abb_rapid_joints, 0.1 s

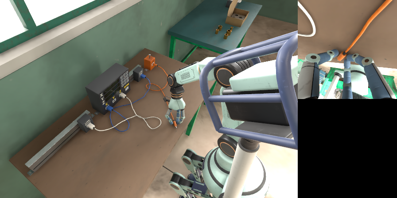R joints 17 4 123 18 66 106, 269 -25 14, -32 33 -89, -70 -71 -1, 17, tips 0 -34 146, 5 4 145, -9 4 146. Torso joints 101. Base. Camera 92 557 885, 35 -55 -76, -84 -55 1
MoveAbsJ [17.4,4.0,123.2,17.8,66.4,105.7], vmax, fine, tool0;
g_MoveTo 17.4;
Set_thumb [0.0,-34.1,146.3];
Set_index [5.2,3.8,144.8];
Set_middle [-8.5,4.2,146.2];
Set_torso [101.3];
Set_base [0.0,0.0,0.0];

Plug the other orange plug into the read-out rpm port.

MoveAbsJ [17.0,4.5,123.3,17.2,66.0,106.6], vmax, fine, tool0;
g_MoveTo 21.8;
Set_thumb [0.0,-3.2,132.3];
Set_index [-24.8,-14.2,115.8];
Set_middle [25.5,-14.8,115.1];
Set_base [0.2,-0.1,0.0];
